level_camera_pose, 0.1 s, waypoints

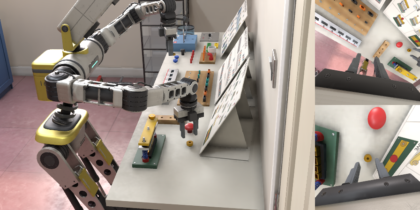R 80 927 1583, 0 100 0, 94 0 35, 44. L 19 697 1927, 0 100 0, 17 0 -99, 39. Base. Camera 986, -2 45 89, 100 5 0
R520732646500600500594500535044 L505674732500600500517500401039 B500500500

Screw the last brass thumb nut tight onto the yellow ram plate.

R520734646500600500594500534044 L505674732500600501516501401039
